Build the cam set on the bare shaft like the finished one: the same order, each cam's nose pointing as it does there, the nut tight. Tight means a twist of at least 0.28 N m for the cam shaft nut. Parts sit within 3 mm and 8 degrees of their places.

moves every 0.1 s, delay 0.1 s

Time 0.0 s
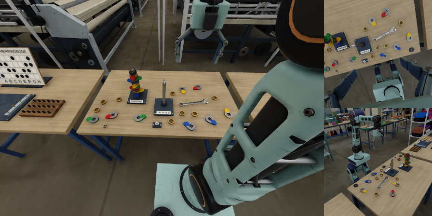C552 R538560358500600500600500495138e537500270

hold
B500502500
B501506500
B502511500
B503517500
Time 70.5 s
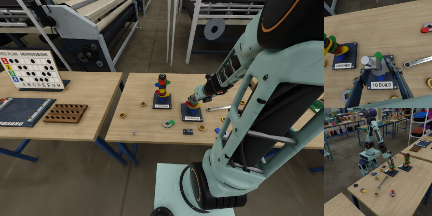C552 R556628370493587549599500515055e540502281

R499501500500500500517
hold
hold
hold
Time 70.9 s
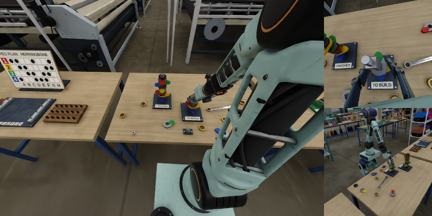C552 R555629370493587549599500515073e540502281

hold
hold
R502497497
R504494491
R510492483498502500500
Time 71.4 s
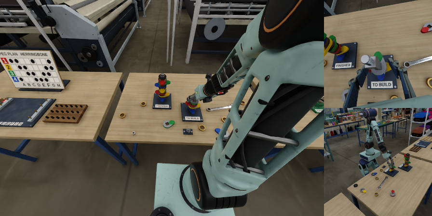C552 R556628369493587549599500515072e540502280

R521491475496504500500
R533495471493506499500
R544502472489509499500
R551510478485512499495
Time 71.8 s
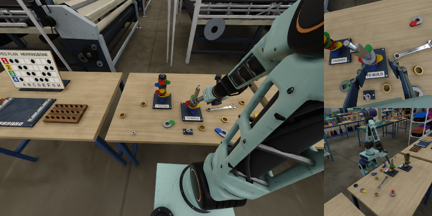C552 R569625358497591541600500506072e541501273

R553518485483514500500
R553523492482515501496
R552527496483515501500
R548527497485513501500e509530562
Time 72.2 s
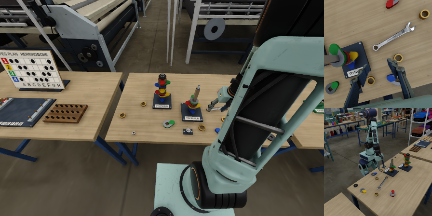C552 R589633353502598520599501488066e542504287

R541524496488511502500
R534520495491509502500
R525515495494506501500
R515508496496503500500
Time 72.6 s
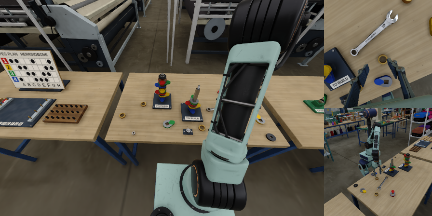C552 R607643351500600502596501472066e549519312

R508504497
R505502499500501499500
hold
R500500500500500500500
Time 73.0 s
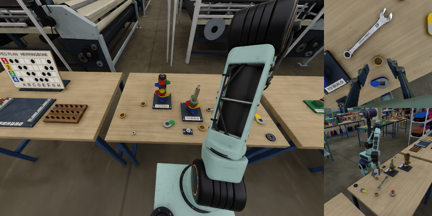C552 R609644350500600500595500470066e550520314

hold
hold
hold
R500509500
R500517500
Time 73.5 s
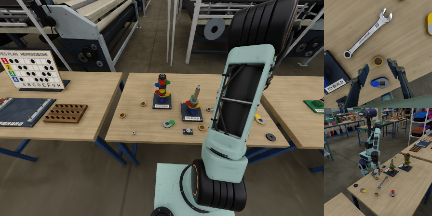C552 R609645351500600500596500471066e551521314

R500521500
R500519501
R500514500
R501508500500500500471
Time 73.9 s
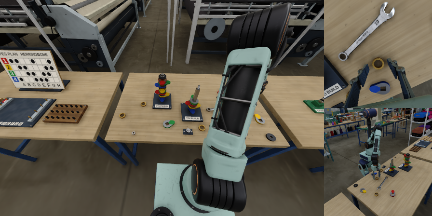C552 R609653351500600500596500471066e553524318

R500503500
hold
hold
hold
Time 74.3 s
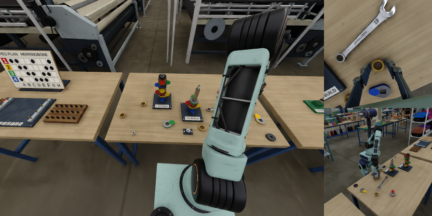C552 R610654351500600500596500470041e554525318

hold
R499499500
R498493501500501500500
R496484502500502500500
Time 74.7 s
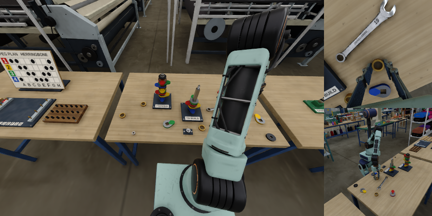C552 R609654351500600500596500471040e553525318

R487473506500504500500
R478464510500507500500
R469458514499510500500e468483484
R465454517499512500500e467485482
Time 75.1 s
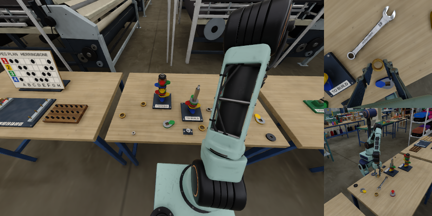C552 R602641354500600500593500462040e543517311

R463454519500513500500e471486480
R463453519500513500500
R464452519499513500500
R465451519499513501500
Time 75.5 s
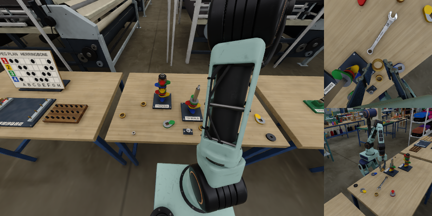C552 R586620362501600500584500446040e532511302

R466451518500513501500
R469452516500512500500
R470458513500510500500
R473467510500507501500
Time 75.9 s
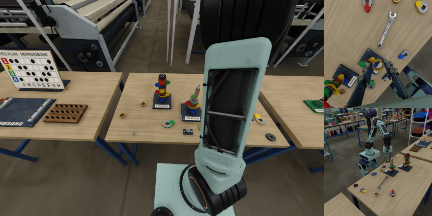C552 R571599369501600500572500431040e527508295

R480480505500504501500
R485489502
R491496501500501500500
R495498501
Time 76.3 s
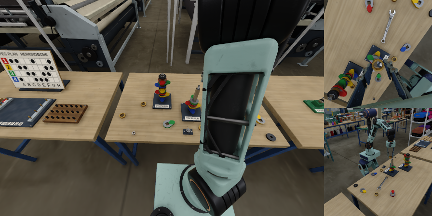C552 R563591371500600500568500427040e526507292

hold
R499500500
Re497501502
hold
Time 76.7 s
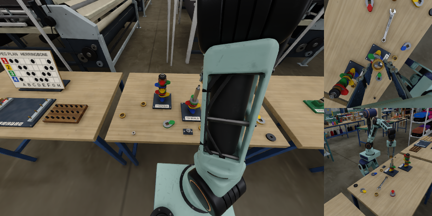C552 R562591371500600500568500427040e525507292

hold
hold
R492500500
R484502500
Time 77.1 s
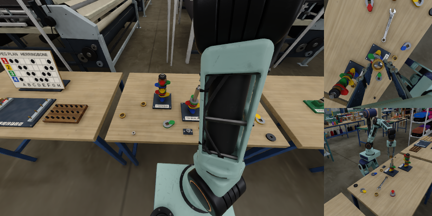C552 R562591371500600500568500427040e525507292

R483508500
R487514500
R493519500
R497519500
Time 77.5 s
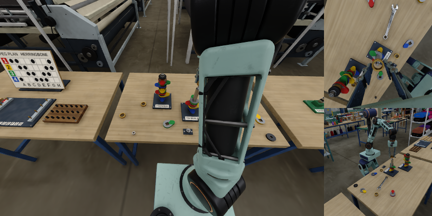C552 R555596371500600500568500427040e523507291

R500517500
R501514500
R500517499
R500522500
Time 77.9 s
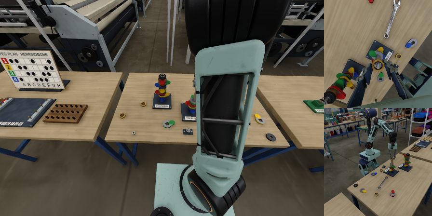C552 R555603371500600500568500427040e522508293

R500533500
R500540500
R500540499e493511517
R500532500
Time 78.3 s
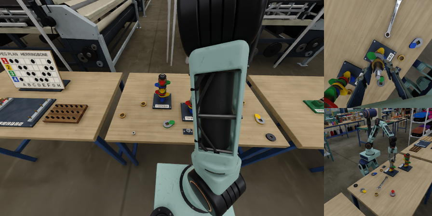C552 R555616371500600500568500427040e521511298

R500521500
R500512500
R500506499
R500503500
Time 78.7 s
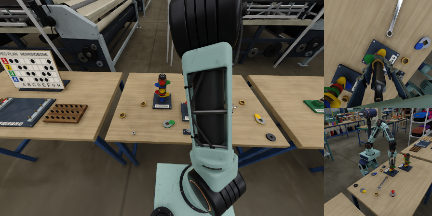C552 R555626371500600500568500427040e519514303

hold
hold
R500502500499500500517
hold
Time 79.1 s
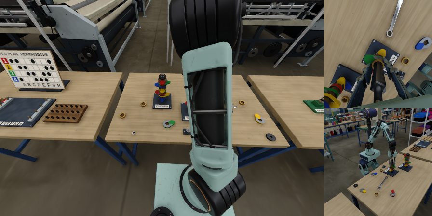C552 R555627371500600500568500427040e519514303

hold
R500502500500500500500
hold
hold
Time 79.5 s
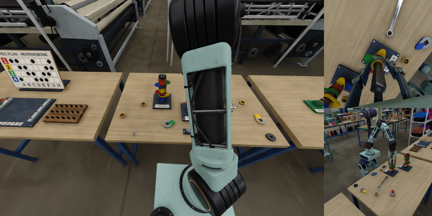C552 R555627371500600500568500427057e519514303

R502498502500502500500
R506494505500505500500
R514490507500511500500
R525488507500519500500
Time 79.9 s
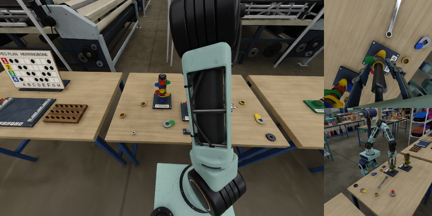C552 R558625373500600500562500421057e520515304

R535492502500526500500
R543500496500529500500
R547506491500530500508
R550511488500530500500e512513520
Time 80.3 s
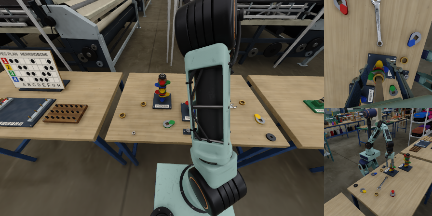C552 R574623372500600500529500404057e523517308

R550514488500529500517
R551515488500528499500
R552514489500527499504
R552512490500527500500
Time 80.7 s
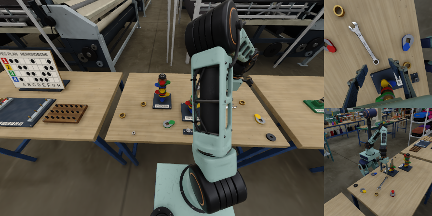C552 R599630367500600500481500402080e533525320

R553512489500527500500
R554512489500528499500
R552511489500528499500e530524517
R551511488500528499500e531525515
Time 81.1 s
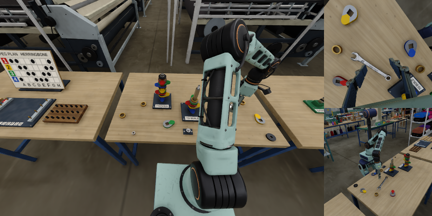C552 R621635362499600500442499418079e546535328

R552511487500528499500
R551510487501528499500
R552510486501529499500
R551510486500528499500
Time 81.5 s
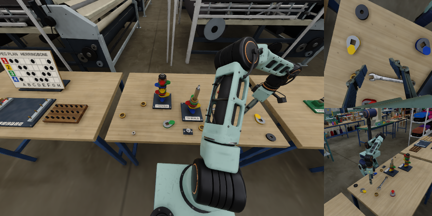C552 R644639356499600500413499451079e563546332

R548510487500527499500
R545510487500526499500
R537508489501521499500e530522495
R527505492501515499500
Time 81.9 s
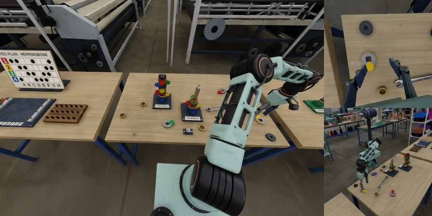C552 R663644351500600500401499486079e580557330

R516503495500509499500
R509502497500505499500
R505501499500503500500
hold
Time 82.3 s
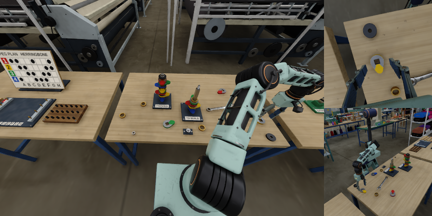C552 R668645349500600500400500496079e584559329

hold
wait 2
R500500500
hold
hold
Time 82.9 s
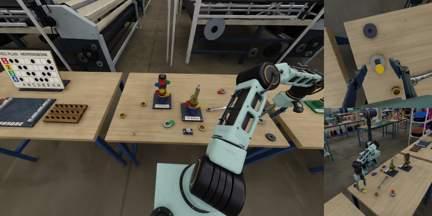C552 R669645349500600500400500496079e585560329

R501508500
R501517500
R501521500
R501520500
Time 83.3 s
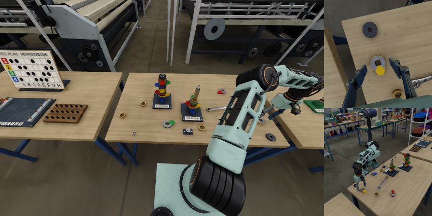C552 R669649349500600500400500496079e585561329

R500514500
R500508500500500499471
R500503500
hold
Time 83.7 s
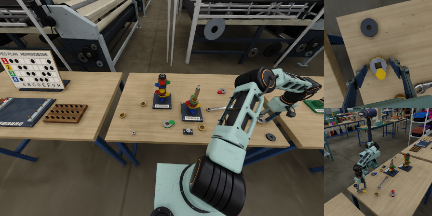C552 R669655349501600500400501496071e586564330

hold
hold
hold
R499500500
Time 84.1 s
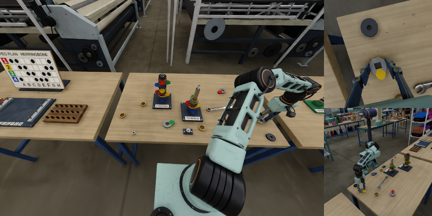C552 R669654350501600500400501496055e585564330

R497495501500498501500
R494489501500495501500
R487481503501489500500
R479477505501482500500
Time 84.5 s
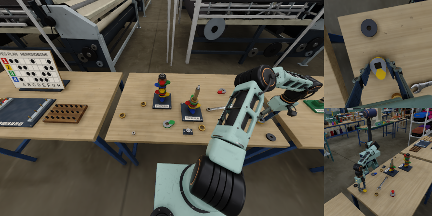C552 R666650350500600500401500488055e582560330

R471475507500475500500e472475505
R465475509499471500500
R463475509499469500500
R463476509500468500500
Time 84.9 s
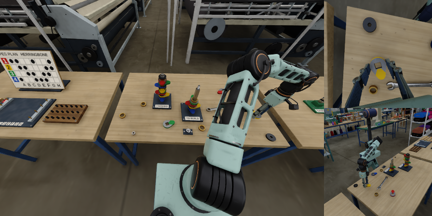C552 R652640353501600500414501448055e569548331

R463478509500468501500
R462478510500467501500
R463479510500467501500e472477491
R464480509500467501500
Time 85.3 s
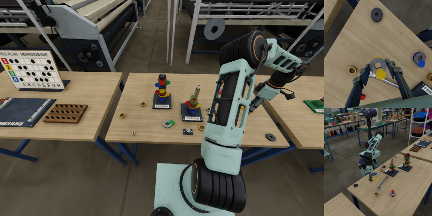C552 R636631357501600500449501414055e556536327

R464481510499467501500
R465482511499467500500
R465481512500468500500
R464479512500469501500
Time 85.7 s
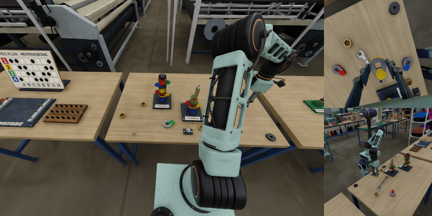C552 R620623362501600500496500400055e546526321

R463478511500468501500
R462478511500468501500
R462478510500469501500e483484482
R461478510500469501500
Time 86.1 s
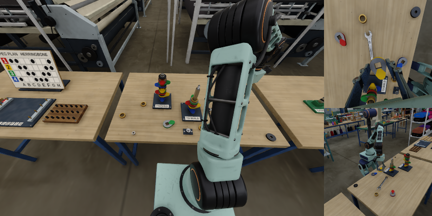C552 R604613367500600500543500410055e539518312

R461478510500469500500
R462478510500469500500
R461478510500469501500
R461478510499469501500
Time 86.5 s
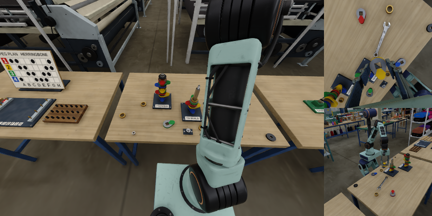C552 R589605371501600500576500435055e535513306

R462478509499469501500
R463479509500470501500
R468482508501475501500
R475486506500480500500
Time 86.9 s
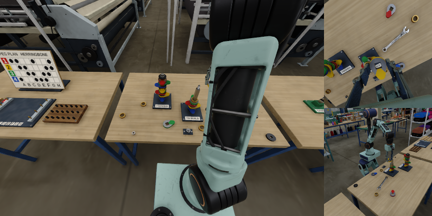C552 R573596374500600500597500475055e532510299

R483490505500486500500
R489494503500491500500
R494496501500495501500
R497498500500498501500
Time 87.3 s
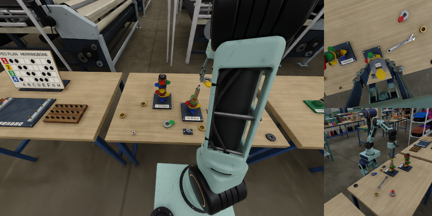C552 R565592376500600500600500495055e531508296

R499499500
R500499500500500500500
R500499500
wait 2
R492500496
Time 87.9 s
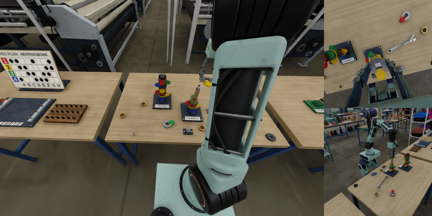C552 R565592376500600500600500496055e531508296

R484500492
R478502489
R477507488
R485513492e493498494
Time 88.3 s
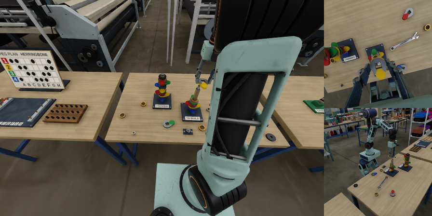C552 R558593373500600501600500495055e530506291

R494517497e494502502
R498518500
R500515500
R500514499
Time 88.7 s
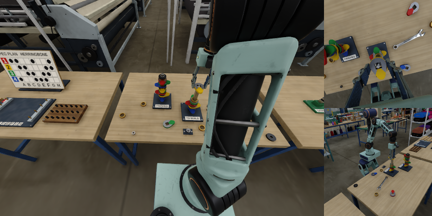C552 R555600371500600500600500495055e528506290

R500517500
R500527500
R500536500
R500537500
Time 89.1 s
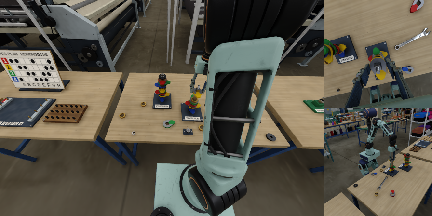C552 R555613371500600500600500495055e527508295

R500531500
R500521500
R500512499
R500505500
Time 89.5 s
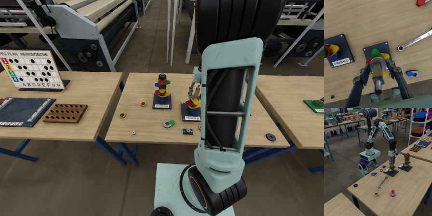C552 R555623371500600500600500495055e526511299

R500502500
hold
hold
R500501500500500500517
hold
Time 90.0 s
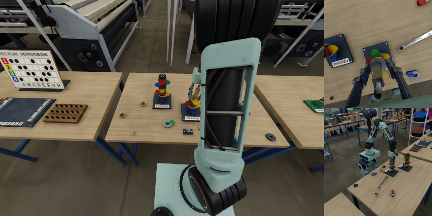C552 R555624371500600500600500495058e526511300

hold
hold
R500497497500499500500
R499492491500498500500
